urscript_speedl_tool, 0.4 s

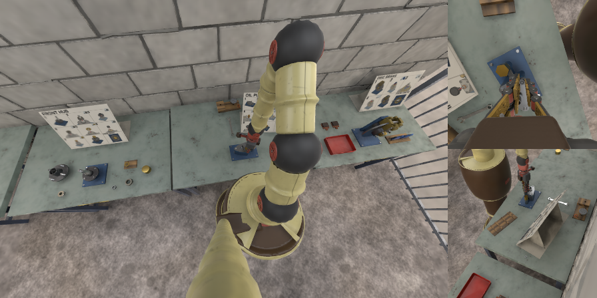R 162 921 369, 1 100 -1, -25 -1 -97, 12. Base. Camera 1023, 0 93 38, 100 0 0

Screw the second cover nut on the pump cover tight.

speedl(in_tool([0.001, -0.004, 0.001, -0.01, 0.00, 2.17]), a=5)
rq_move(203)
set_base([0.000, 0.000, 0.000])
